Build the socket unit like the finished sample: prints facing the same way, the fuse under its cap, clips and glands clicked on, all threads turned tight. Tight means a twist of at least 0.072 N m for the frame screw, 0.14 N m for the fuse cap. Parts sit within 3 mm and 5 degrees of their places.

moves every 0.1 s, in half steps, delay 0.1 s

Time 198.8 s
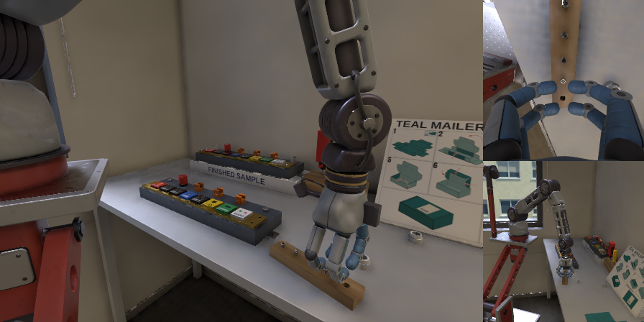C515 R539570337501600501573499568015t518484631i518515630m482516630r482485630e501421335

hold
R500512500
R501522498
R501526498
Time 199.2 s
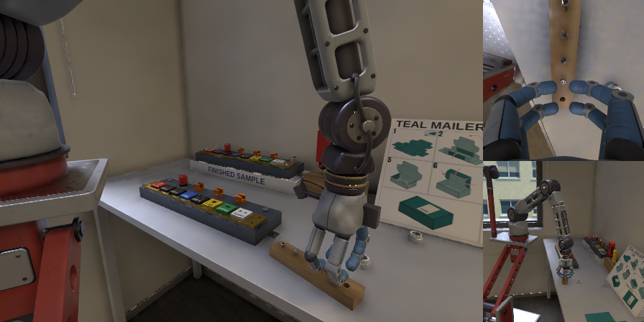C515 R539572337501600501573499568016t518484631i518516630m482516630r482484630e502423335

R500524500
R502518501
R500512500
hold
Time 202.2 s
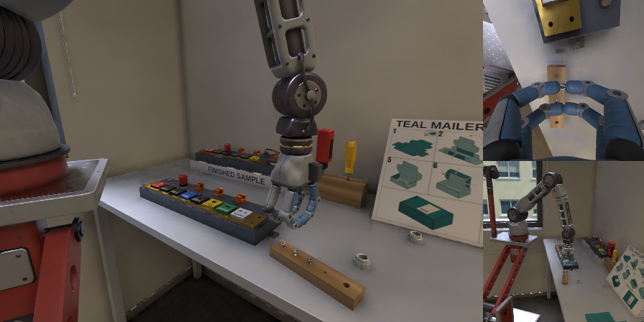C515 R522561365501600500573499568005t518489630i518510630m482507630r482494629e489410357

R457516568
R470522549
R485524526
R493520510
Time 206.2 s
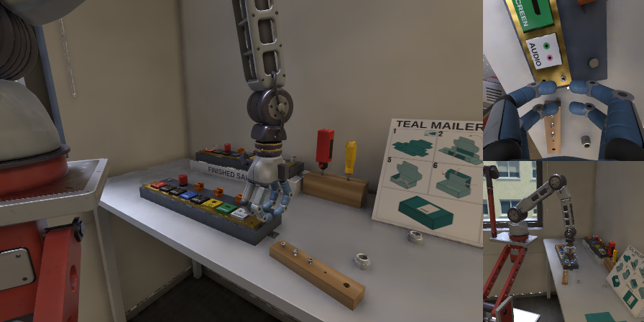C515 R515565376500600500576500566016t518484631i518516631m482516631r482484631e489412363

R545488414500528500500
R550496406500532500500
R549504405500534500500
R544512412500532500500
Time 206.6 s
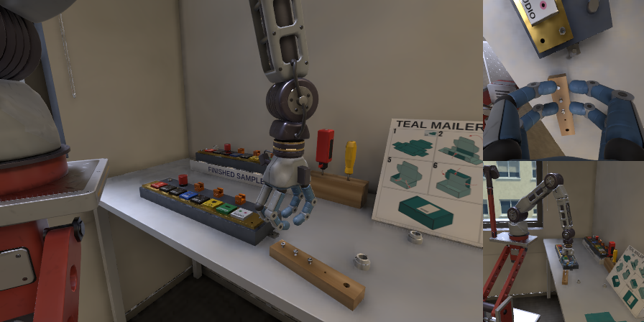C515 R524563358500600501588499548016t518484631i518516631m482516631r482484631e493412348

R539518427498524499500
R528524447498518499500
R517526468500512500500
R508522484
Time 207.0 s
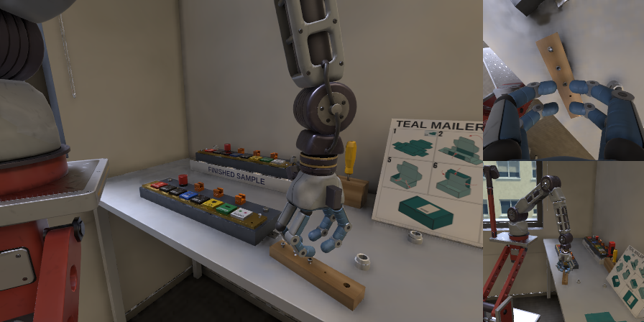C515 R532567344500600501595500532016t518484631i518516631m482516631r482484631e498417340

R503516495498502499500
hold
hold
hold
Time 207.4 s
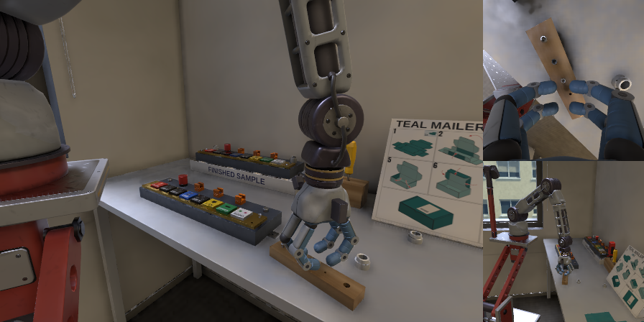C515 R533570342501600500595499530016t518484631i518516631m482516631r482484631e499419339

hold
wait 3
R499512502
R499522502
R500526500
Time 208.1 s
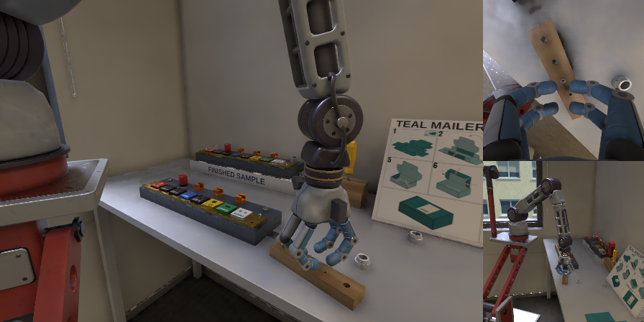C515 R532571343500600500595499531016t518484631i518516631m482516631r482484631e500421340

R503522499
R500518500
R500510500t500503500i500498500m500498500r500502500
R500506500t500506500i500495500m500495500r500505500
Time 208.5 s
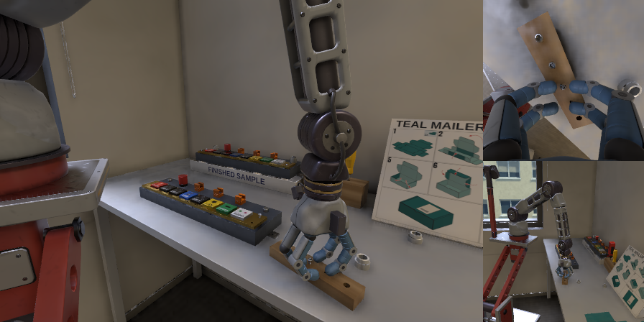C515 R533575343501600500595499531016t518484631i518516630m482516631r482484631e502424340

hold
Rt500504500i500495500m500495500r500500499
Rt500500501i500496500m500496500
Rt500497500i500501500m500496500r500500499
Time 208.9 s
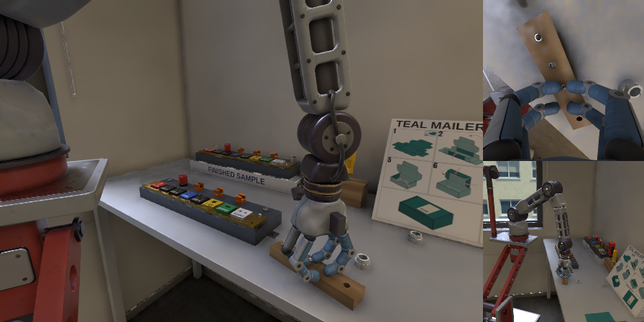C515 R533576343501600500595499531006t518489630i518512630m482510630r482486631e502424340

Rm500496501
Rm500496501
Rt500500501i500500501m500501500
Rt500503500i500496499m500499499r500505498
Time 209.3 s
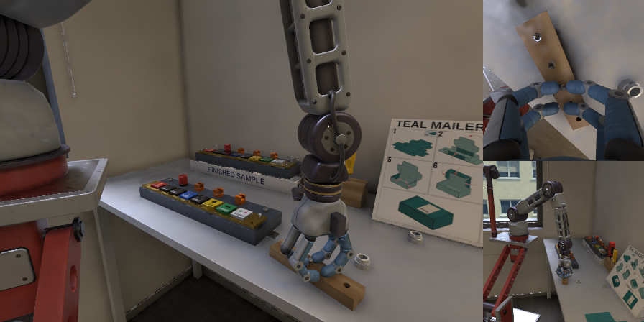C515 R533576343501600500595499531008t518487630i518512630m482506630r482485631e502424340

hold
R500500500m500498499
R500496500
R500492500
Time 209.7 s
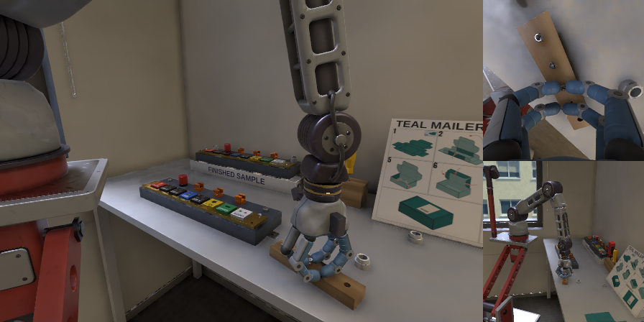C515 R533576343501600500595499531005t518489630i518511630m482505629r482488630e502424340

R497486501
R496472502t500503499i500496499m500499500r500502500
R492460509
R479456524
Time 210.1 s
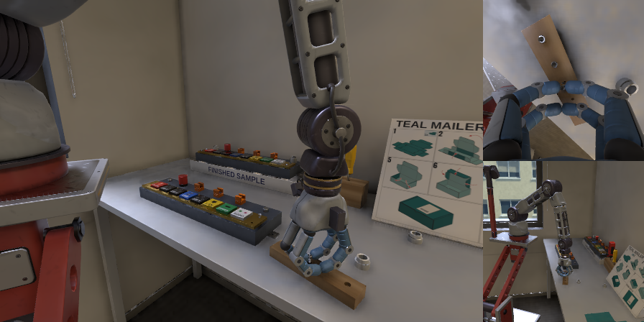C515 R532571343501600500595499531005t518489630i518510630m482505629r482490629e499419340

R462458542
R442464565
R430474581
R425488585
